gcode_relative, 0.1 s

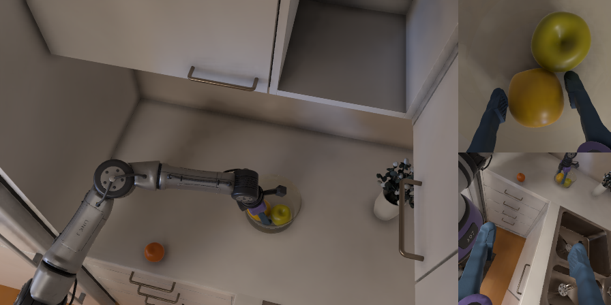R 380 -77 359, -4 81 -59, 98 13 12, 100. L 493 681 41, 20 22 -96, 58 -81 -6, 80. Camera 532 137 1136, -13 54 -83, 97 24 0

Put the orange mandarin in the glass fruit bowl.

G4 P0
